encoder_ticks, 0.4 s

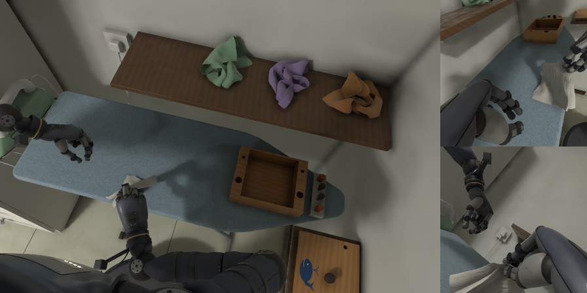R joints 31 33 -108 113 -76 -71 107, 353 26 990, 71 40 -58, 50 29 82, 0, tips 15 37 125, 24 49 125, 7 52 126, -10 43 56, -22 41 51. L joints 31 61 -54 105 95 -47 -14, 424 191 992, -30 -30 -90, -71 71 0, 8, tips 15 -35 125, 24 -58 125, 7 -58 125, -10 -40 66, -21 -39 60. Torso joints 868. Base. Camera 120 -253 1833, 47 5 -88, 22 -97 7
2402,2419,822,3334,1185,1235,3265,0,15,37,125,24,49,125,7,52,126,-10,43,56,-22,41,51,2405,2745,1433,3248,3129,1508,1883,8,15,-35,125,24,-58,125,7,-58,125,-10,-40,66,-21,-39,60,868,0,0,2048

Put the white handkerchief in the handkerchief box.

2455,2463,832,3410,1268,1275,3224,0,19,72,109,18,33,118,5,36,116,-10,43,55,-21,41,51,2405,2746,1433,3249,3129,1508,1885,8,15,-36,124,24,-58,126,7,-59,125,-10,-40,66,-21,-39,60,868,0,0,2048
